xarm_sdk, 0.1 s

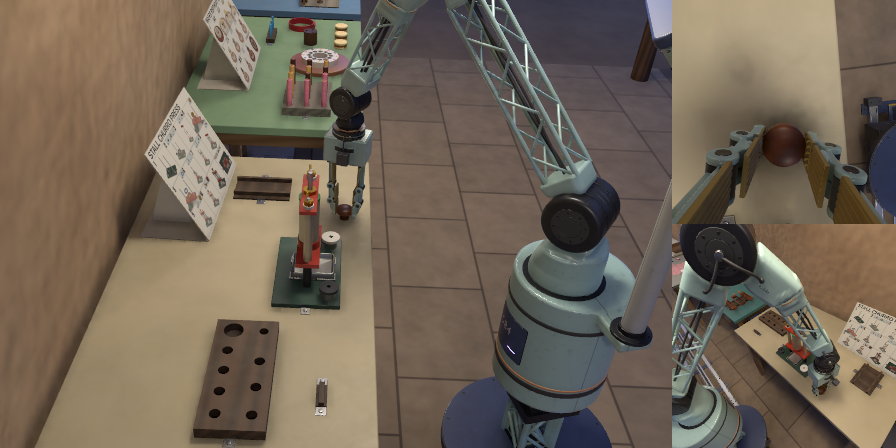R 444 -494 43, 0 0 -100, -86 51 0, 45. Base. Camera 932 1166 1185, -22 -79 -57, -97 24 4
arm.set_servo_cartesian([444.4, -494.2, 42.7, 180.0, -0.1, -120.4])
arm.set_gripper_position(220)
base.move(0.0, 0.0, 0.0)

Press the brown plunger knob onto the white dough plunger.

arm.set_servo_cartesian([446.9, -489.9, 68.7, 180.0, -0.1, -120.4])
arm.set_gripper_position(174)
base.move(0.1, 0.1, 0.0)
